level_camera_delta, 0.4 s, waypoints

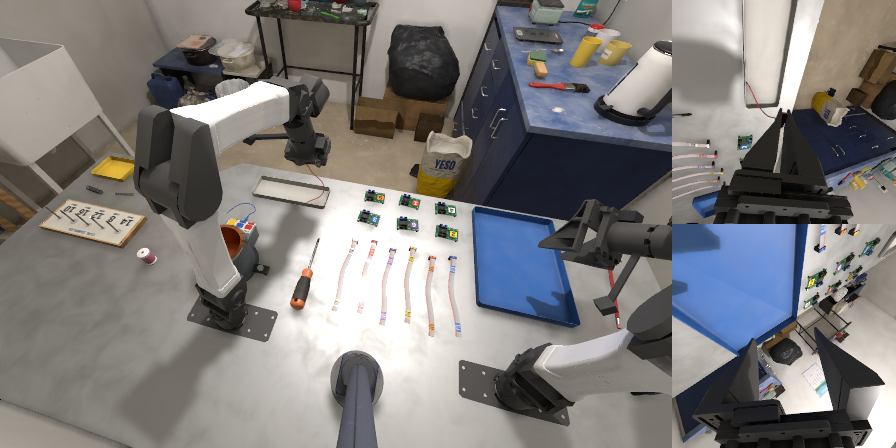R 468 510 310, -35 70 63, -86 -50 8, 75. L -101 495 578, 12 93 34, 24 -36 90, 6. Camera 637, 0 80 60, 100 0 0

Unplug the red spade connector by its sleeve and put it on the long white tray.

L404571497501510515494
